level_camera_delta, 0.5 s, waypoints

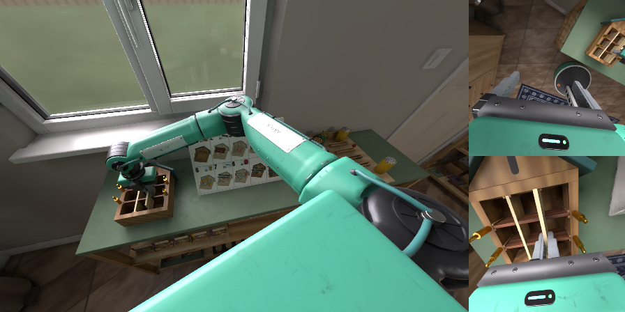R -336 561 315, 0 100 0, 98 0 21, 5. L -651 214 64, 0 100 0, 88 0 48, 110. Base. Head -28 48. Camera 656, 0 74 67, 100 0 0

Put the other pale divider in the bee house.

R501513499500500500495 L500500500500500500500 B500500500
